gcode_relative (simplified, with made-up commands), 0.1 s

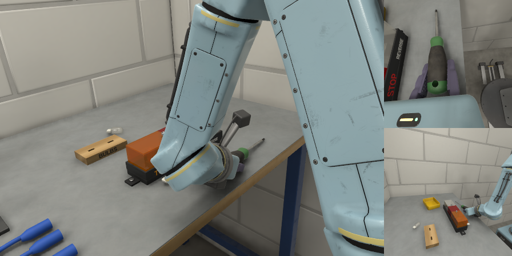R 399 -218 16, 10 -84 -53, -99 -11 -2, 32. Camera 87 220 352, 64 -65 -42, -73 -69 -5

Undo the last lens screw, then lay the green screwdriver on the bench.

G91 G1 X0.0 Y0.0 Z0.0 A0.0 B0.0 C0.0 S27.1
